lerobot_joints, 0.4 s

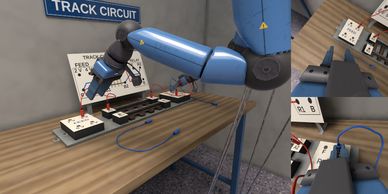R joints 25 23 48 62 -42 -82, 673 -344 77, 79 29 -54, 34 -94 0, 12. L joints 20 -18 129 0 -71 0, 433 345 210, 61 22 -76, 34 -94 0, 38. Torso joints 794. Base. Camera -102 607 342, 72 -65 -26, -68 -74 -4
{"right_j1.pos": 24.8, "right_j2.pos": 22.7, "right_j3.pos": 48.0, "right_j4.pos": 61.7, "right_j5.pos": -42.2, "right_j6.pos": -82.3, "right_grip.pos": 13, "left_j1.pos": 20.2, "left_j2.pos": -18.0, "left_j3.pos": 128.9, "left_j4.pos": 0.4, "left_j5.pos": -70.8, "left_j6.pos": -0.3, "left_grip.pos": 40, "t1.pos": 793.8, "forward.pos": 0.0, "left.pos": 0.0, "turn_left.pos": 0.0}

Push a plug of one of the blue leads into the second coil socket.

{"right_j1.pos": 24.6, "right_j2.pos": 25.3, "right_j3.pos": 41.3, "right_j4.pos": 64.4, "right_j5.pos": -40.3, "right_j6.pos": -86.5, "right_grip.pos": 0, "left_j1.pos": 19.4, "left_j2.pos": -17.5, "left_j3.pos": 128.6, "left_j4.pos": -0.2, "left_j5.pos": -71.1, "left_j6.pos": 0.4, "left_grip.pos": 40, "t1.pos": 793.0, "forward.pos": 0.2, "left.pos": -0.1, "turn_left.pos": 0.0}
